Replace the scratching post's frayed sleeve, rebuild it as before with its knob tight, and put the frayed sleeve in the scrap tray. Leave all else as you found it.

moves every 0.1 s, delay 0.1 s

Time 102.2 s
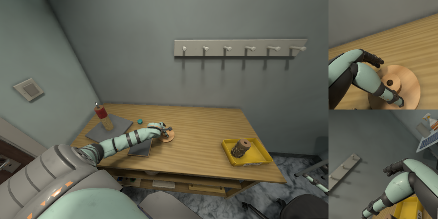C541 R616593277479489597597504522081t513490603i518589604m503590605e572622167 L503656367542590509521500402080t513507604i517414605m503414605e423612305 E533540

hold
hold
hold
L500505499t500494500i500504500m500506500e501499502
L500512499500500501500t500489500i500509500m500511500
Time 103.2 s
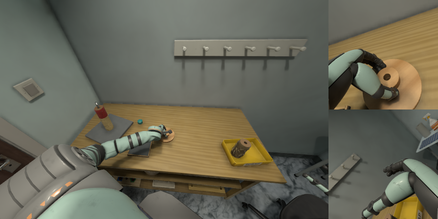C541 R616593277479489597597504522081t513490603i518589604m503590605e572622167 L503663367541591509521500402043t513488605i517433606m504433605e425613305 E533540

Lt500493499i500503499m500501499
L500500499t501485498i500507499m500504499
Lt501480496i500511498m500506499
hold
Lt502480496i500513498m500510499
L499498500
L499493500
L499486500t501483497i499510499m500507499
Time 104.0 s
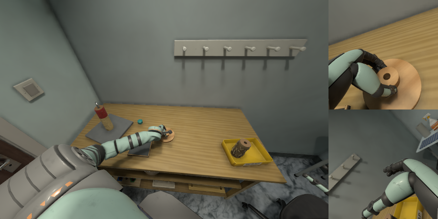C541 R616593277479489597597504522081t513490603i518589604m503590605e572622167 L502663367541591509521500402039t513486605i518435605m504434605e424613304 E533540

L496477500500498500500t501486497i499508499m500505499
L492471500500496500500e492494502
L490474500500496500500t501484497i500509499m500506499
L487481500500495500500t501482497i500511499
L480481501500494500500t501480496i499512498m501507498
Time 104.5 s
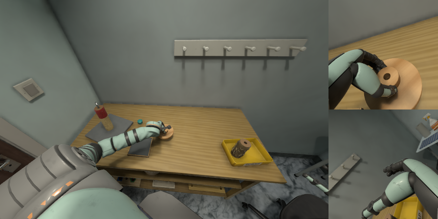C541 R616593277479489597597504522081t513490603i518589604m503590605e571622167 L500652367541591511525500403039t513486604i518434605m503434605e421611305 E533540

L472477503501493500500i499513497m501508498
L464472504501492500500e476486496
L460468504500492500500
L458467504500491500500
L458467504500491500500
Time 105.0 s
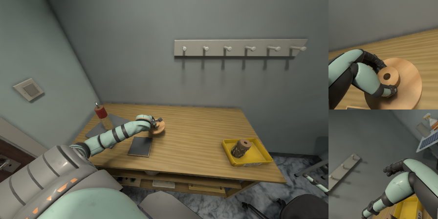C541 R616593276479489597597504522081t513490603i518589604m503590605e572622167 L481637370539591517539500408039t513486604i518435605m503434605e408603302 E533540

L459467505500491501500
L459467505500490501500e478477495
L458467504500490500500
L458467504500491500500
L458467505500491501500
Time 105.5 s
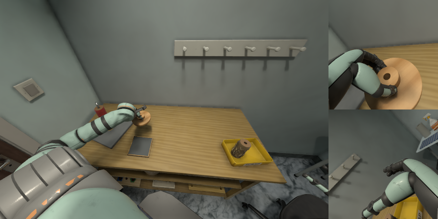C541 R616593277479489597597504522081t513490603i518589604m503590605e572622167 L458621373536591523555500416039t513486604i518435605m503434605e396591298 E533540

L458467505500490501500
L459467505500490500500
L459467505500491500500
L459467505500491501500
L458467504500490501500
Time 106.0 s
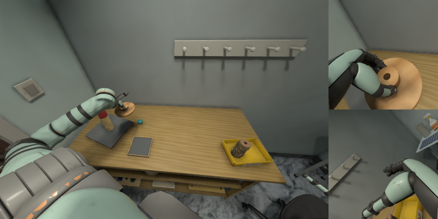C541 R616593277479489597597504522081t513490603i518589604m503590605e572622167 L436603377531591529568500427039t513486604i518435605m503434605e388581293 E533540

L458466504500490501500
L459467505501490501500
L459467505501491500500
L460468505500491500500
L465472504500491501500
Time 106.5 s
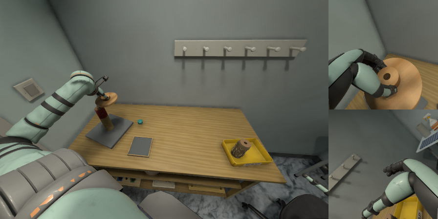C541 R616593277479489597597504522081t513490603i518589604m503590605e572622167 L413586380526591534580500440039t513486604i518435605m503434605e385574291 E533540

L471477503500491501500
L478485502500493501500
L485493501500494501500
L489508501501494500500
L491521500501495500500
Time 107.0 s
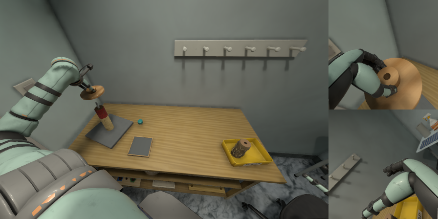C541 R616593277479489597597504522081t513490603i518589604m503590605e572622167 L399579382520591537587500451039t513486604i518435605m503434605e384571292 E533540

L495525500500497501500t502479495
L499521499
L501511499
hold
hold
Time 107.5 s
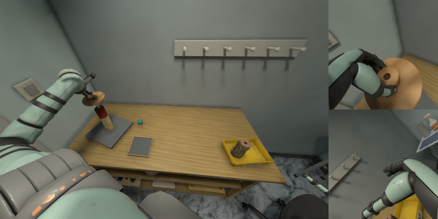C541 R616593277479489597597504522081t513490603i518589604m503590605e572622167 L397590382518591537589501455039t513486604i518435605m503434605e385576290 E533540

hold
hold
hold
L502497499
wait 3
L501501499497500501500
